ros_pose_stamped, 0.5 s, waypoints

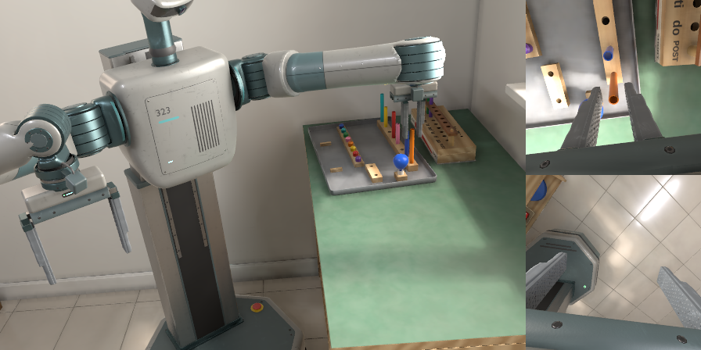R 413 -344 288, 0 0 -100, 0 -100 0, 128. L 206 687 131, 0 0 -100, 47 88 -1, 32. Base. Camera 1252 -414 833, -78 42 -48, 52 84 -12
right_pose: {position: {x: 0.4127, y: -0.3437, z: 0.2877}, orientation: {x: 1.000, y: 0.000, z: -0.001, w: 0.000}}
right_gripper: {position: 0.1280}
left_pose: {position: {x: 0.2061, y: 0.6866, z: 0.1306}, orientation: {x: -0.243, y: -0.970, z: 0.002, w: 0.001}}
left_gripper: {position: 0.0322}
base: {forward: 0.0000, left: 0.0000, turn_left: 0.000}

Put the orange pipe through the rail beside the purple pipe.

right_pose: {position: {x: 0.4127, y: -0.3439, z: 0.2876}, orientation: {x: 1.000, y: 0.000, z: -0.001, w: 0.001}}
left_pose: {position: {x: 0.2061, y: 0.6867, z: 0.1119}, orientation: {x: -0.243, y: -0.970, z: 0.003, w: 0.001}}
left_gripper: {position: 0.0002}
base: {forward: -0.0002, left: 0.0001, turn_left: 0.000}
